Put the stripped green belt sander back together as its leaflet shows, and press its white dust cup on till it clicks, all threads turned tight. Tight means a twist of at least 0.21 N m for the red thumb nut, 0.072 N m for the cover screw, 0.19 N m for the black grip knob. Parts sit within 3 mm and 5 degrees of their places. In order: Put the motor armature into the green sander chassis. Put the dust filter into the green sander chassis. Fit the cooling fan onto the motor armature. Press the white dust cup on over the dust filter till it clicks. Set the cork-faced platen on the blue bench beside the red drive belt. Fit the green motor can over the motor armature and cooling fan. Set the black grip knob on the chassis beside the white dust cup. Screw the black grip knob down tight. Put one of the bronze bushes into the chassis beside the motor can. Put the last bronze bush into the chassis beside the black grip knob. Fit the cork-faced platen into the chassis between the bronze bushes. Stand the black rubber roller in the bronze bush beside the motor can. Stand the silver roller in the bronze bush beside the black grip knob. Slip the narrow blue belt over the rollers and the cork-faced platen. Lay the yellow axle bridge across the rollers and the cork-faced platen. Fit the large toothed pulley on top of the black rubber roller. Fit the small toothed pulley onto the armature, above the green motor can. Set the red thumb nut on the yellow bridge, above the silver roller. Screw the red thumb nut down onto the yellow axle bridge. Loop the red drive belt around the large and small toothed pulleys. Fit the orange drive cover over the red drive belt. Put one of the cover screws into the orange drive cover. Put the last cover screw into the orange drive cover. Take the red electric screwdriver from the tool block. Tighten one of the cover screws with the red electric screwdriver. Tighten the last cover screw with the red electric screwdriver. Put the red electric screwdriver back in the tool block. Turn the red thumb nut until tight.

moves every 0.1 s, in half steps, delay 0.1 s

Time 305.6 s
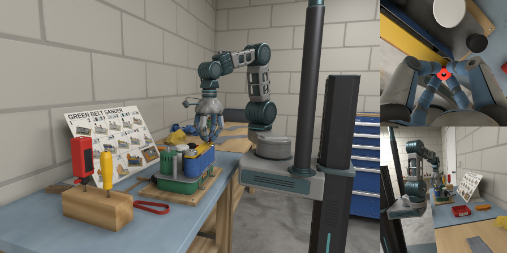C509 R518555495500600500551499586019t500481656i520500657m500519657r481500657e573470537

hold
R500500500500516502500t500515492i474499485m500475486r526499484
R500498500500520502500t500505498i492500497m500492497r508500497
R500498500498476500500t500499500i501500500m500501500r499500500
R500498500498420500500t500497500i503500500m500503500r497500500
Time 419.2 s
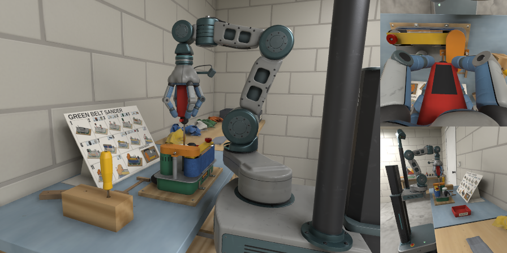C509 R494527463500600500408500460048t500465656i533500657m500532656r467500657e563473444

hold
hold
hold
R500510500
hold
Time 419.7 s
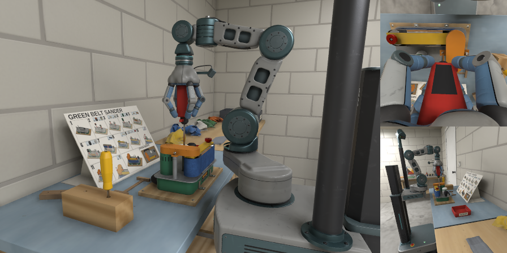C509 R494527463500600500408500460048t500465656i534500657m500532656r467500657e563473444

R500510500
R500512500
hold
hold
hold
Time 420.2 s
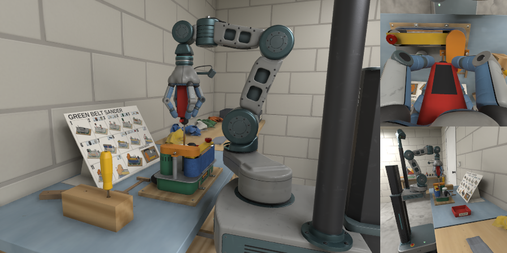C509 R494527463500600500408500460048t500465656i534500657m500532656r467500657e563473444

hold
R500512500
hold
hold
hold
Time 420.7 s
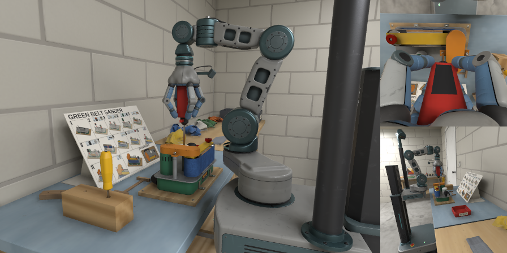C509 R494527463500600500408500460048t500465656i533500657m500532656r467500657e563473444

hold
R500512500
hold
hold
hold
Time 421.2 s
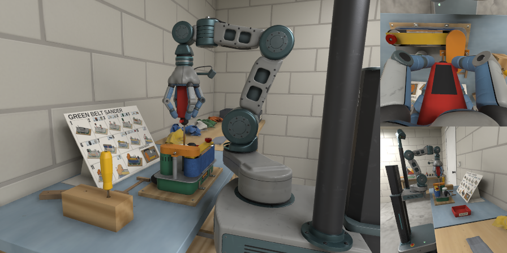C509 R494527463500600500409500459048t500465656i534500657m500532656r467500657e563473444

R500512500
hold
hold
hold
R500514500
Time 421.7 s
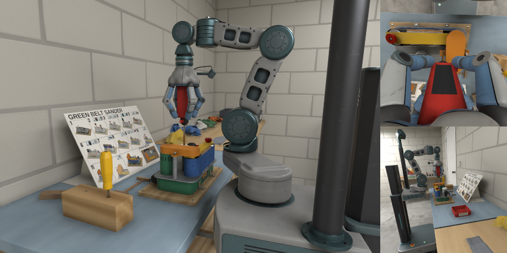C509 R494527463500600500409500458048t500465656i534500657m500532656r467500657e563473444

hold
hold
hold
R500508500
R500502500
R500500500500498500500
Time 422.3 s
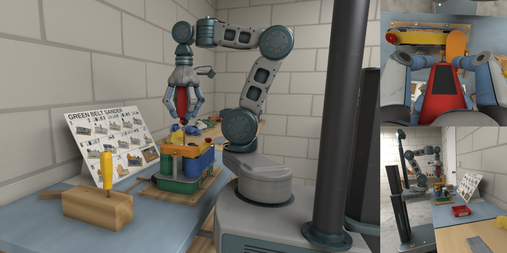C509 R494527463500600500409500458048t500465656i534500657m500532656r467500657e563473443

R500496500500492500500e504494511
R500488500500494500500e503492515
R500478502500498500500e501494515
R500466500e496496509
R499454496
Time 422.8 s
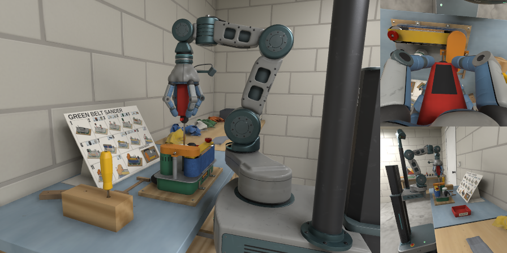C509 R494524463500600500411500454048t500465656i534500657m500532656r467500657e563472446

R495448486500502500500
R488452472500504500500
R479470450500506500500
R471488431500506500500
R473506432500506500500
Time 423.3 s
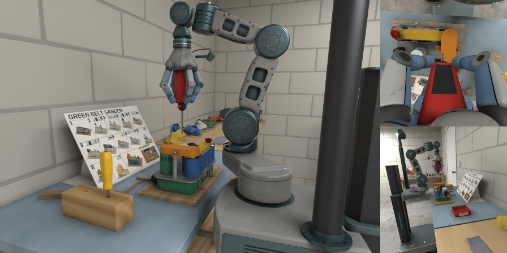C509 R491514456500600500410500457048t500465656i534500657m500532656r467500657e558472448

R478518445498506500500
R487526468498504500500
R494526484e499498512
R498516493
hold
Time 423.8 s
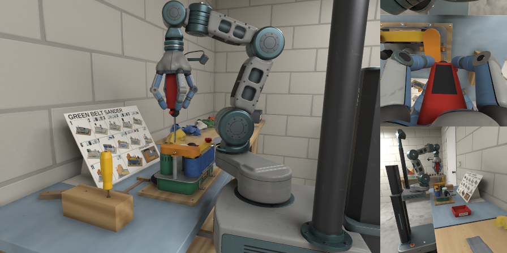C509 R487519445500600500408500460048t500465656i534500657m500532656r467500657e556472450

hold
hold
R500520500
R500538498
R502530499
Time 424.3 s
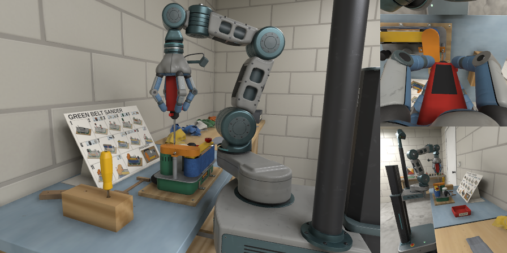C509 R487524445500600500408500460048t500465656i534500657m500532656r467500657e557472451

hold
hold
hold
hold
R500504500
R500508500
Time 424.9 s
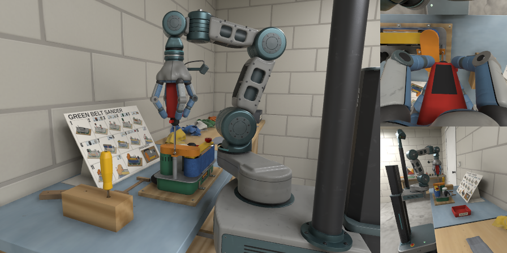C509 R487525445500600500408500460048t500465656i534500657m500532656r467500657e558473451

R500512500
R500514500
hold
hold
hold
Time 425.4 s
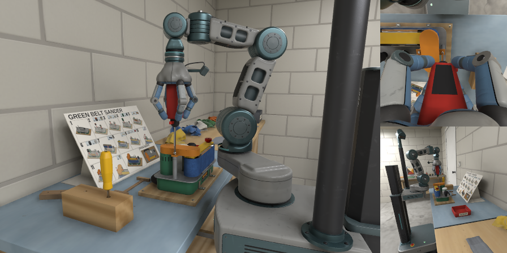C509 R487526445500600500408500460048t500465656i533500657m500532656r467500657e558472451

R500512500
R500510500
hold
R500512500
hold
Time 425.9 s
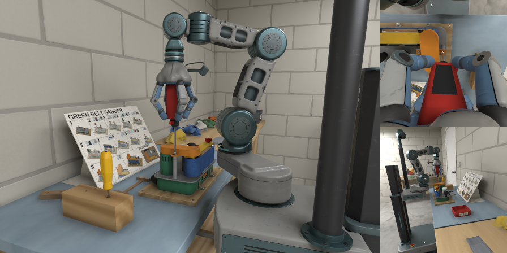C509 R487526445500600500408500460048t500465656i533500657m500532656r467500657e558473451

hold
hold
hold
hold
hold
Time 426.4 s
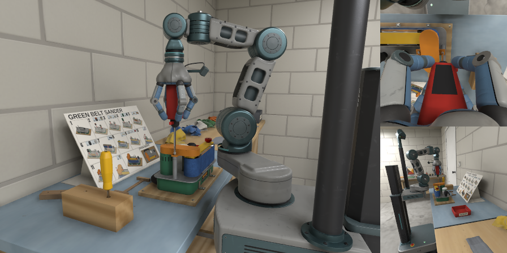C509 R487526445500600500408500460048t500465656i533500657m500532656r467500657e558473451

hold
hold
hold
hold
hold
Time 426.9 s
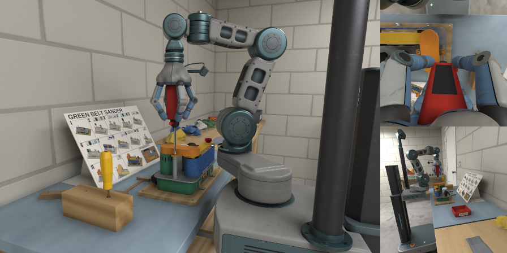C509 R487527445500600500408500460048t500465656i534500657m500532656r467500657e558473451

R500510500
R500512500
hold
hold
hold
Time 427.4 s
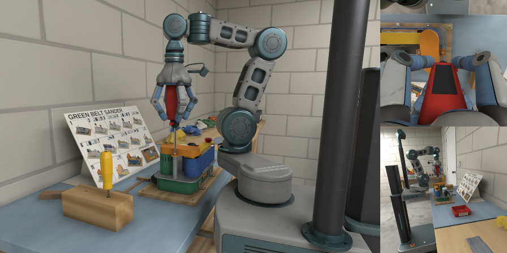C509 R487527445500600500408500460048t500465656i533500657m500532656r467500657e558473451

hold
R500512500
hold
hold
hold
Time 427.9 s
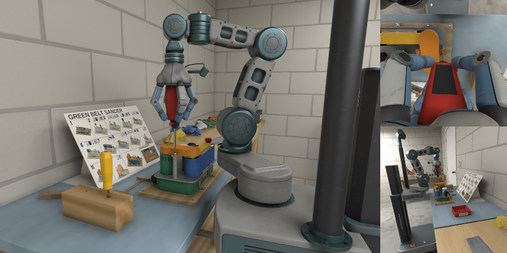C509 R487527445500600500408500460048t500465656i533500657m500532656r467500657e558473451

hold
R500512500
hold
hold
hold
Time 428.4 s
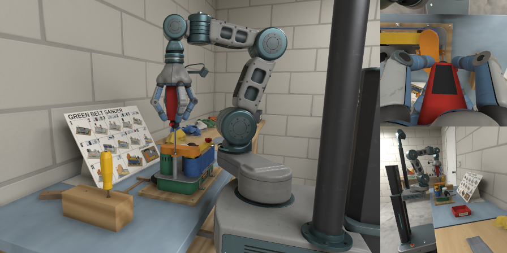C509 R487527445500600500408500460048t500465656i533500657m500532656r467500657e558473451

hold
R500510500
R500512500
hold
hold
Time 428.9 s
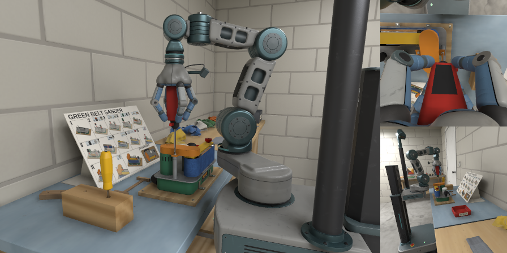C509 R487527445500600500409500459048t500465656i533500657m500532656r467500657e558473451

hold
hold
R500512500
hold
hold
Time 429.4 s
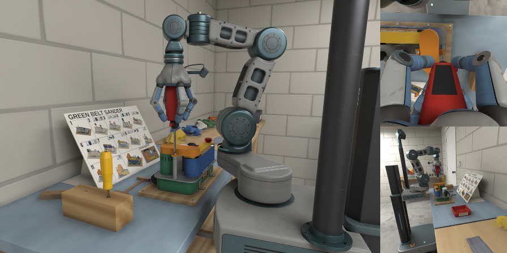C509 R487528445500600500409500458048t500465656i533500657m500532656r467500657e558473451

R500506500
R500500500500504500500
R500498500500500500500
R500496500500496500500
R500486500500496500500
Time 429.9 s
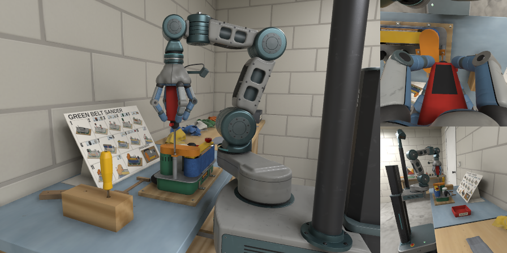C509 R487527445500600500410500456048t500465656i534500657m500532656r467500657e558473450

R500476500
R500464500
R496454499
R485450501
R471456501
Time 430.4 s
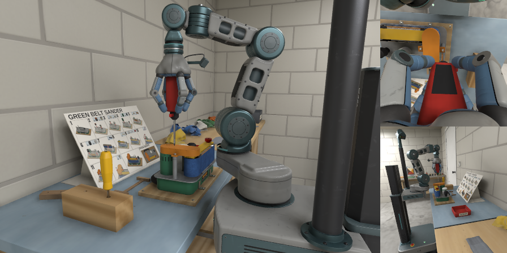C509 R485516445500600500410500456048t500465656i534500657m500532656r467500657e555472450

R442474501500502500500
R415494496
R392516488500502500500
R383532480
R384542468502502500500
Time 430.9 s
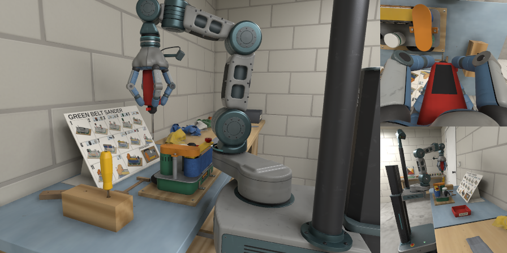C509 R463518443501600499410500457048t500465656i534500657m500532656r467500657e533469447

R389546457501504502500
R396548446
R402548435500502502500
R411546427500502502500
R420544423
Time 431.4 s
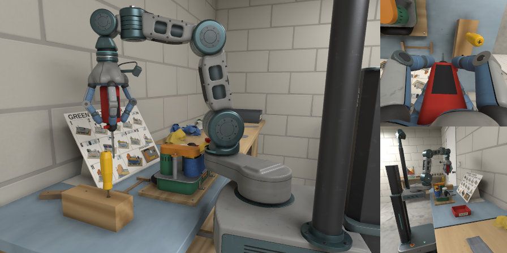C509 R436530429501600500409501459048t500465656i534500657m500532656r467500657e507471439

R438542432500502502500
R456538444
R473532465
R486524480
R496512493
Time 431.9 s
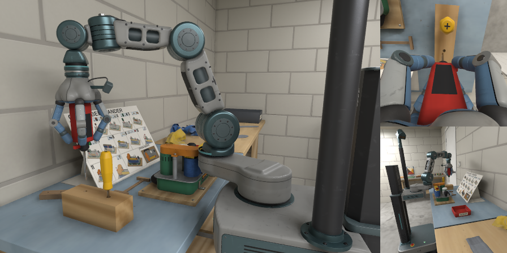C509 R425540416501600500408501460048t500465656i534500657m500532656r467500657e495474433

hold
hold
hold
R502508500500500502500
R502518500
R502522500
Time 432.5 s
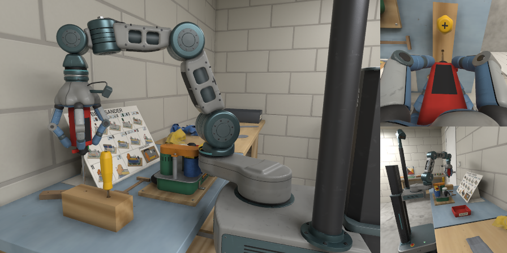C509 R425543416500600500408500460048t500465656i534500657m500532656r467500657e495474433

R500522500
R500520500
R500522500
R500528500
R500536500e494508507
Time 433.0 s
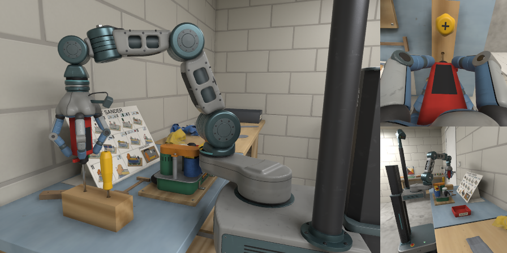C509 R425549416500600500408500460048t500465656i534500657m500532656r467500657e495474433

R502540500
R502540500
R500536498
R500528500
R502518500
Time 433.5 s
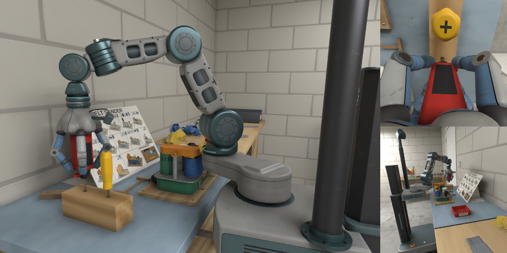C509 R425560416500600500408500460048t500465656i534500657m500532656r467500657e493476434

R500510500
hold
hold
hold
R500500498
R500504498
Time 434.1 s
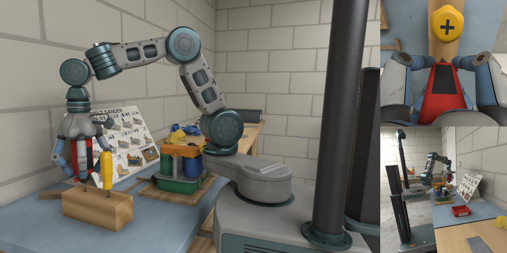C509 R425561416500600500408500460048t500465656i534500657m500532656r467500657e493477434

R500508498
R500508500
R500506500
R500498500
hold
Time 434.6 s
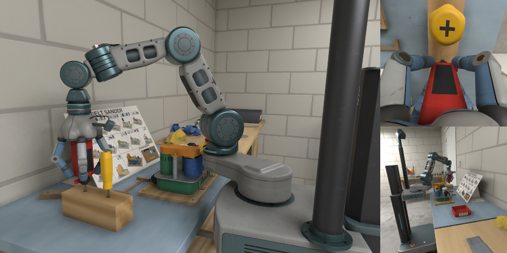C509 R425563416500600500408500460048t500465656i534500657m500532656r467500657e492477434

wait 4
R500500500t500521491i468500484m500470485r533500484
Rt500505498i492500497m500492497r508500497
Rt500498500i502500500m500502500r498500500
Rt500497500i503500500m500504500r496500500
Ri503500500
Rt500499500
R500494500
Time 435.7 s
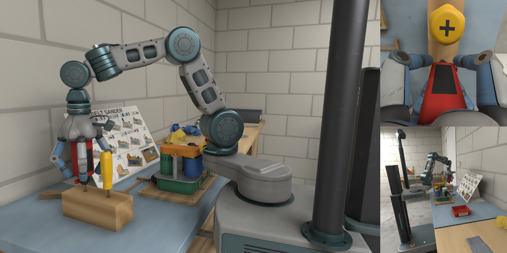C509 R425562416500600500408500460056t500461656i538500657m500536657r463500657e492477434

R500476500
R500456500i502500500m500503500r498500500
R500440500
R500430500r498500500
R500428500m500502500
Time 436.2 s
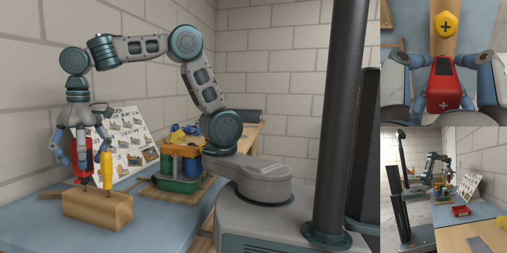C509 R425550416499600500408499460059t500461656i539500657m500538657r461500657e495475434

R500428500500500498500t500499501i501500500m500502501r499500500
R500428502
R503432503t500506501i492500501m500493501r508500501
R510442509500498500500t500511500i489500500m500488500r511500500
R522456520500496500500t500509500i491500500m500491500r509500500
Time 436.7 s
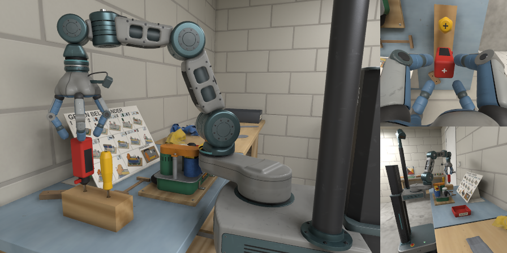C509 R427531417499600500409499459046t500468657i533500658m500532658r467500658e496473434

R543478537500490500500t500510497i485500495m500484495r515500495
R563498554500486498500t500502499i498500499m500498499r502500499
R578508568500482498500t500512495i482500492m500482492r518500492
R587514574500480500500t500498501i502500501m500501501r498500501
R590516577500480500500t500508497i487500495m500487495r513500495
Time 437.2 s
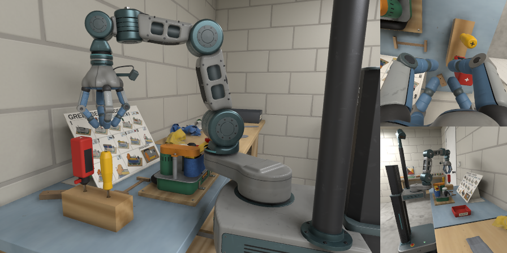C509 R443531431499600500415499448022t500478654i519500653m500519653r481500653e514469442

R592516578500480498500t500494503i509500504m500509504r491500504
R590516577500480498500i507500504
R590514577500480498500
R592514578500480498500t500498501r495500502
R590516577500480498500m500502501
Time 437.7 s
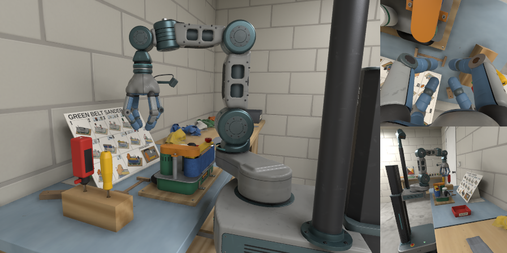C509 R470536454499600500427499431036t500472657i527500658m500527657r472500657e540468449

R590516577500480498500i501500500
R590514577500480498500
R590516577500480500500
R590516577500480500500
R590516577502480499500e554500490
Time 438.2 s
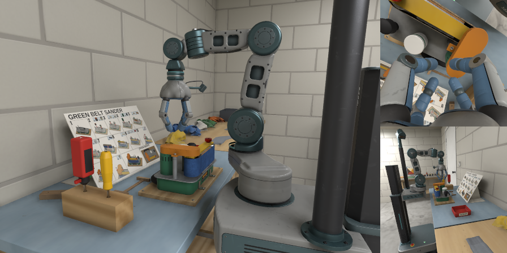C509 R491540473499600499440499420037t500472657i528500657m500528657r472500657e559469447

R589516575502480499500
R588514572502480499500
R580514569500482500500
R566516559500484500500
R551520545502488499500
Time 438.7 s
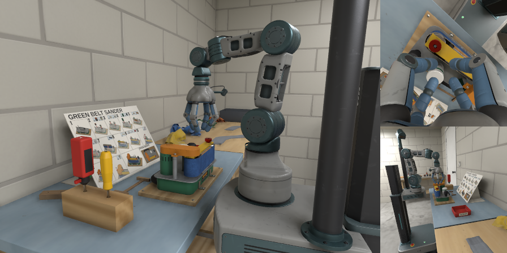C509 R513544491499600499455499411037t500472657i528500657m500528657r472500657e567469444

R532520528502492499500
R517516514
R509510506
hold
hold
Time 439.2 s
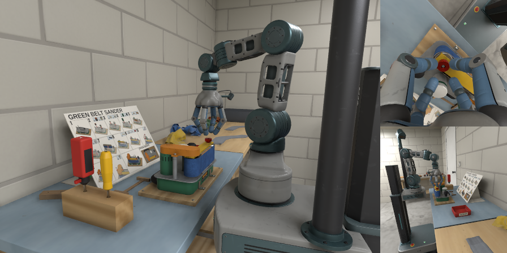C509 R519548495500600500458500409037t500472657i528500657m500528657r472500657e568469444

hold
hold
R500528502
R500552502t500504500i495500500m500495500r504500500
R500542502
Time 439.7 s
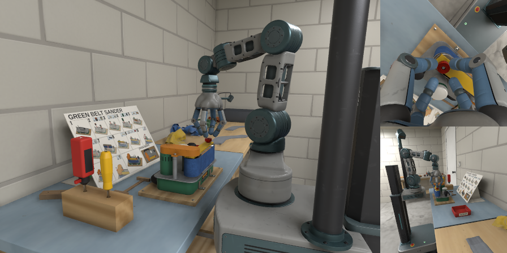C509 R518553495500600500458500409036t500473657i527500657m500527657r472500657e566469445

R500514500t500504500i495500500m500495500r504500500
Rt500504500i495500500m500495500r504500500
Rt500504500i495500500m500495500r504500500
Rt500504500i495500500m500495500r504500500
Rt500505500i500500499m500500499r504500500
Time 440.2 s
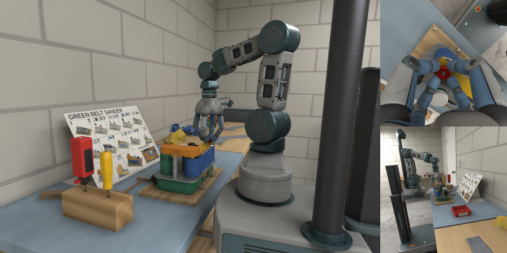C509 R518555495500600500458500409023t500479658i521500658m500521658r479500657e566469446

Rt500501500i498500499m500498499r501500500
Rt500509495i484500492m500484492r513500493
Rt500515491i473500485m500473485r523500486
Rt500517490i472500484m500472484r525500485
Rt500516492m500473485
Rt500515492r523500487
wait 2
R500498500500542500500
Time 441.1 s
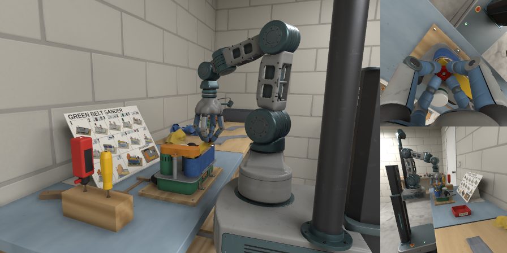C509 R518555495500600500458500409020t500481656i520500657m500520657r481500656e566469446

R500498500500584500500
R498498500500604500500t500516491i472500483m500472483r525500485
R498498500500604500500t500519490i469500481m500469481r528500483
R498500500500604500500t500521488i466500478m500466478r531500480e496500499
R498498500500604498500t500522487i464500476m500465476r533500478
